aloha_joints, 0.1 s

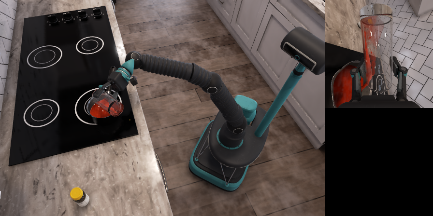R joints 62 25 49 71 65 45, 559 -512 1069, 99 -3 -17, 14 -39 91, 61. Torso joints 148. Camera 952 -14 1821, -51 -29 -81, -49 87 0
[1.079, 0.438, 0.862, 1.243, 1.127, 0.786, 0.64, 0.148]

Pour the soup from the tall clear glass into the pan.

[1.085, 0.444, 0.859, 1.266, 1.132, 0.813, 0.54, 0.148]
